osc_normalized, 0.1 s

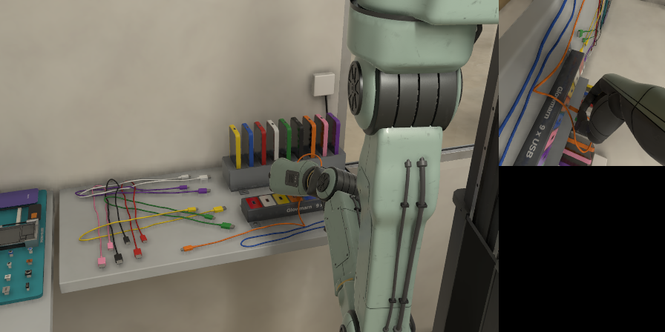R 148 -539 926, -27 -88 -40, 96 -29 0, 0, tips 23 48 130, 25 63 132, 8 54 75, -14 52 67. Camera 285 672 1612, -2 -88 -47, -100 2 -1

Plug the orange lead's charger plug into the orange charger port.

[0.001, 0.008, -0.011, 0.000, 0.000, 0.000, 1.00, 0.002, 0.014, -0.011, 0.003, -0.015, -0.012, 0.000, 0.000, 0.000, 0.000, 0.000, 0.000]
